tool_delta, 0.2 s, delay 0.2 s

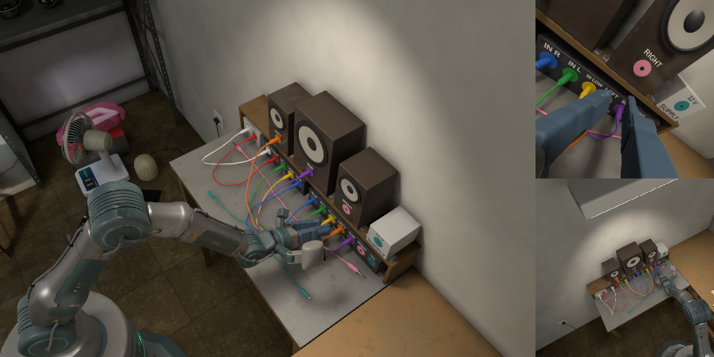R 131 1050 649, 86 30 41, 51 -43 -75, 21. Base. Camera 1167, -2 78 62, 100 3 0

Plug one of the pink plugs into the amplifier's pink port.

R494512503492494508500 B500500500
